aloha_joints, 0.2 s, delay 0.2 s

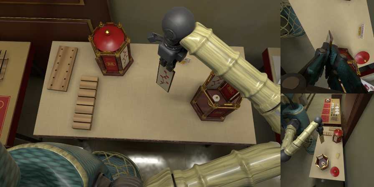R joints 107 65 98 126 110 104 6, 544 -273 530, 1 1 -100, 85 -53 0, 4. Torso joints 781. Base. Camera 156 -255 1252, 33 8 -94, 19 -98 -1
[1.871, 1.131, 1.714, 2.200, 1.924, 1.807, 0.106, 0.04, 0.781, 0.000, 0.000, 0.000]

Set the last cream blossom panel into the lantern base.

[1.880, 1.322, 1.698, 2.138, 1.871, 1.879, 0.037, 0.00, 0.780, 0.000, 0.000, 0.000]
